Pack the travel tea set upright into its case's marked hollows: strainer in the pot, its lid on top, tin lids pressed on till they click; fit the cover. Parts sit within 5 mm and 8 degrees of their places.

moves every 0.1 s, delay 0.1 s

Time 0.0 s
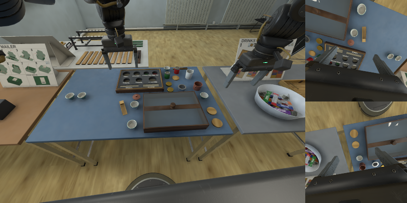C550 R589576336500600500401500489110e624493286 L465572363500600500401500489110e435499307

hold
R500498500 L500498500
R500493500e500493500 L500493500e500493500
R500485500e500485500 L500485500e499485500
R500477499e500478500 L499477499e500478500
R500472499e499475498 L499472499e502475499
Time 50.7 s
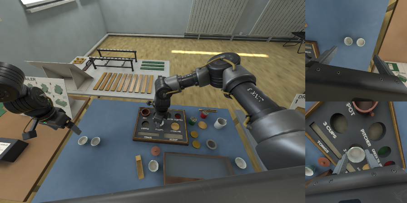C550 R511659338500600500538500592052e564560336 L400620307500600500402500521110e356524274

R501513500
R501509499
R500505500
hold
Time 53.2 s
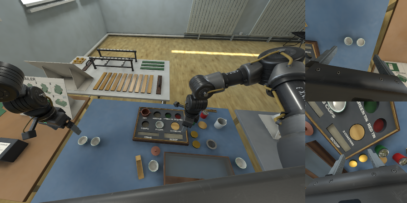C550 R553648326500600500542500591068e606550326 L400620307500600500402500521110e356524274

R553497473
R552498472499501500500
R552499471500502500500
R552500469500502499500
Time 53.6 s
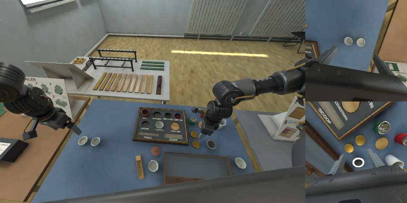C550 R573647315499600500544500590068e627550312 L400620307500600500402500521110e356524274

R551501468
R549502467499501499500
R549503465499502500500
R547505464
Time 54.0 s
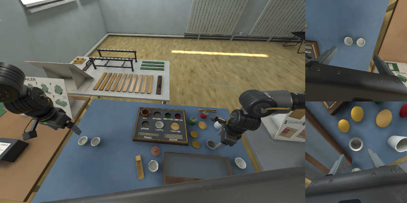C550 R593648302500600500545500589068e646552289 L400620307500600500402500521110e356524274

R546507463500501500500
R544509463500501499500
R542511465
R534515471500501500500
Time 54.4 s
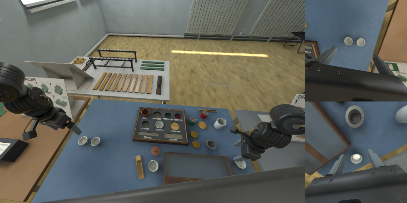C550 R612652286500600500547500588068e656556259 L400620307500600500402500521110e356524275

R525519478500501500500
R515519487
R507516495
R502510499
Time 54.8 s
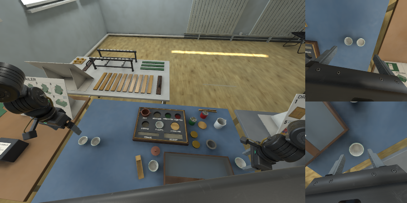C550 R617658281500600500547500588068e658556249 L400620307500600500402500521110e356524275

hold
R499501500
hold
R500500500
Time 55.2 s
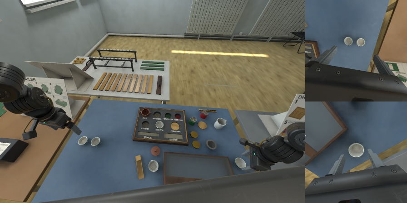C550 R617660281500600500547500588068e658556249 L400620307500600500402500521110e356524275

hold
hold
R499505501
R499510501
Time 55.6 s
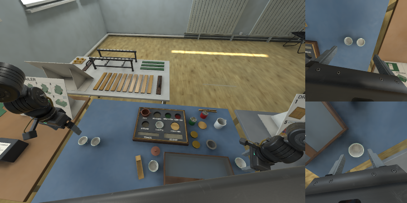C550 R617661282500600500547500588068e658556250 L400620307500600500402500521110e356524275

R499515501
R500516501
R500513501
R500508500
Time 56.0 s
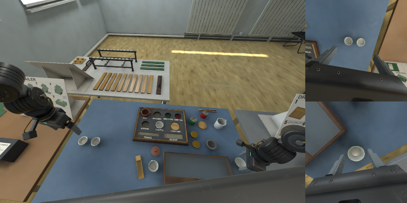C550 R617666282500600500547500588068e657557255 L400620307500600500402500521110e356524274

R500504500
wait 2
R500499500500500500481
hold
R499500500
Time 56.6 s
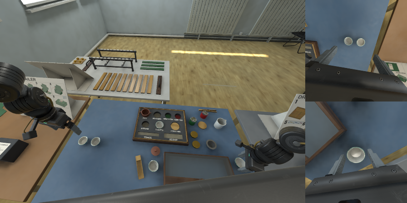C550 R617667282500600500547500588068e657557255 L400620307500600500402500521110e356524274

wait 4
R500500500500500500495
hold
hold
R500493500
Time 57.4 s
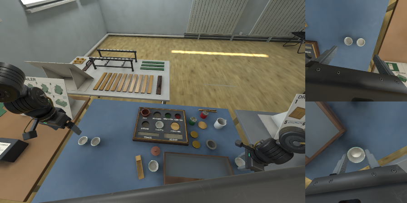C550 R617667282500600500547500588053e657557256 L400620307500600500402500521110e356524275

R499484500
R495473504
R488466511
R477466521
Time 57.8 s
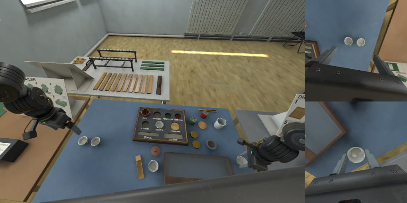C550 R615658284500600501547500588053e657556253 L400620307500600500402500521110e356524275

R466470530
R459477535499501500500
R455481537
R453485536
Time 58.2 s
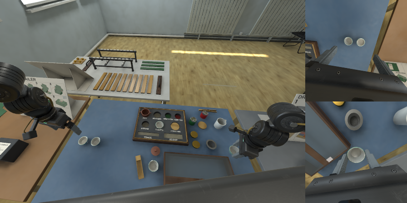C550 R600648296500600500548500588053e652555275 L400620307500600500402500521110e356524274

R452487534
R451489534
R451491534e455490561
R450493533e451489556
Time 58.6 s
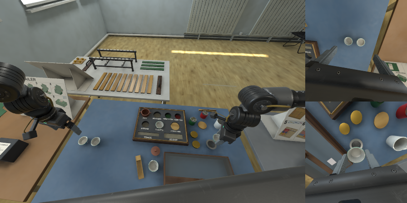C550 R582643310500600500548500588053e636552302 L400620307500600500402500521110e356524275

R449494531
R448495529501501500500
R447496528e446492540
R445497527e445492536
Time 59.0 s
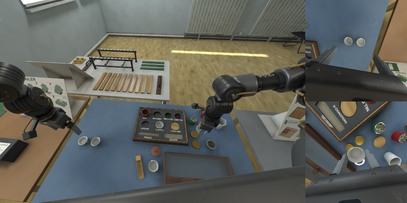C550 R561642322500600500549500587053e616548321 L400620307500600500402500521110e356524275

R445499525e444494531
R444501523
R444503521
R444505519500501501500
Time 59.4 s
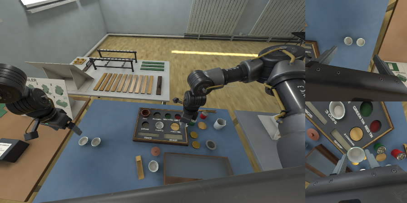C550 R539643331501600500549500587053e594549332 L400622307500600500402500521110e356525275

R444506517
R445510515
R448514512
R460519508
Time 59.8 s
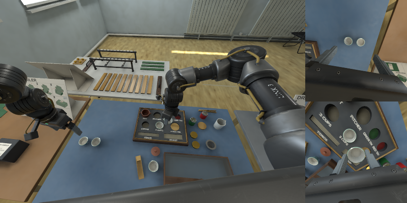C550 R518647337500600499550500587053e573553336 L400622307500600500402500521110e356525275

R473522505
R488520502e482512501
R497515501
R501507500
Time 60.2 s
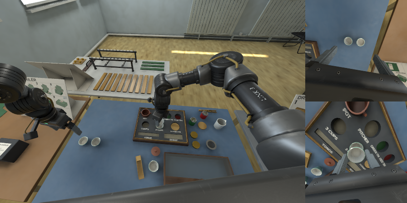C550 R511653339500600500550500587053e564556337 L400620307500600500402500521110e356524274

R501502500
hold
hold
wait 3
R501505499
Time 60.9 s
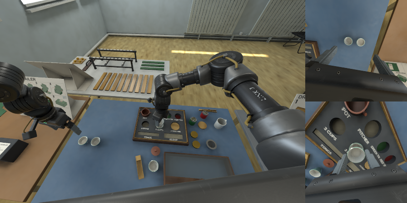C550 R511654339500600500550500587053e565557337 L400620307500600500402500521110e356524274

R501511499
R501517499
R500517500
R500514499
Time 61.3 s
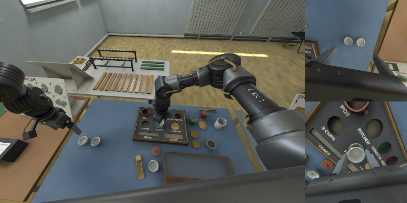C550 R511659338500600500550500587053e564561336 L400620307500600500402500521110e356524274

R500509499
R500504500
hold
hold
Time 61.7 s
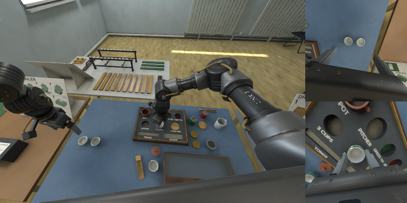C550 R511662338500600500550500587053e564563336 L400620307500600500402500521110e356524274

hold
R500500499500500499510
R500500499500500499509
hold
hold
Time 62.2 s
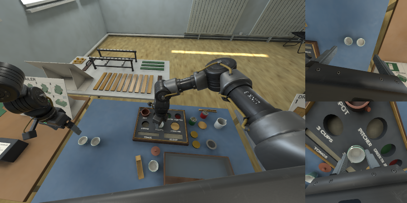C550 R511662338501600500550500587063e563563336 L400620307500600500402500521110e356524274

R500496500
R500490500
R504483499500501501500
R510478496
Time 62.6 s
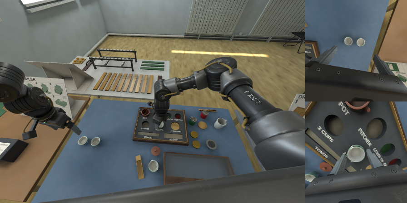C550 R511660338501600500550500587062e564561336 L400620307500600500402500521110e356524274

R522477491500503500512
R535479485500505500500
R546483481500506500500
R551487479500506500500
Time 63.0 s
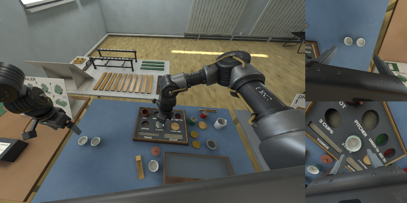C550 R521651334500600500554500584074e578555336 L400620307500600500402500521110e356524274

R553491478499506499500
R553494478499507499500e551494486
R552496478499507500500e550493483
R552497478500507500500
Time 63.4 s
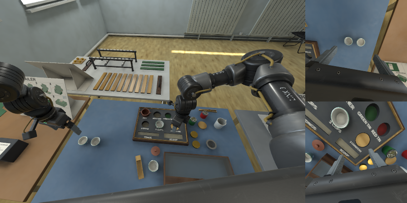C550 R541648326500600500561500579074e598553330 L400620307500600500402500521110e356524275

R552500477500506500500
R553500477500506500500
R553503478499507500500
R553505478499507499500
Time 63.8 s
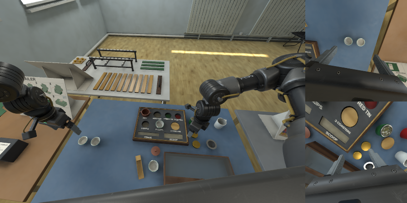C550 R562647317500600501568500573074e619553318 L400620307500600500402500521110e356524274

R551509479500506499500
R547512480500506500500
R539516483500505500500e534508461
R528520488e521507474
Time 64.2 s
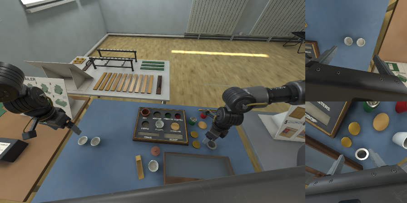C550 R581651309500600500574500567074e637556302 L400620307500600500402500521110e356524274

R515521494500502499500e509510488
R506517498e502510496
R501510500
hold
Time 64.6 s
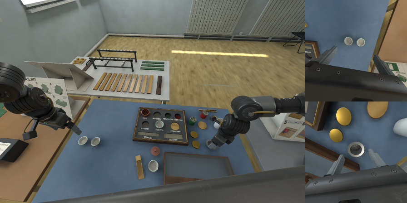C550 R587659306501600500576500565074e639560298 L400620307500600500402500521110e356524274

R500501500
hold
hold
hold
